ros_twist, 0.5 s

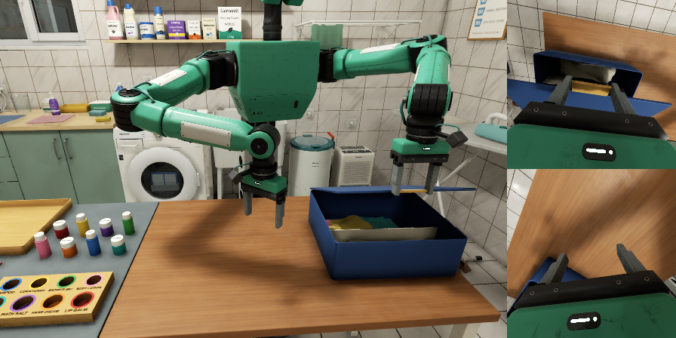R 588 -221 969, 0 0 -100, -82 -57 0, 89. L 734 106 1068, 7 -2 -100, -26 -96 0, 70. Base. Camera 1227 -449 1391, -88 28 -39, 30 95 0

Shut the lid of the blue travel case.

right_twist: {linear: {x: 0.000, y: 0.000, z: 0.000}, angular: {x: 0.00, y: 0.00, z: 0.00}}
right_gripper: {position: 0.089}
left_twist: {linear: {x: 0.038, y: -0.011, z: -0.113}, angular: {x: 0.02, y: 0.05, z: 0.00}}
left_gripper: {position: 0.065}
cmd_vel: {linear: {x: 0.000, y: 0.000}, angular: {z: 0.000}}
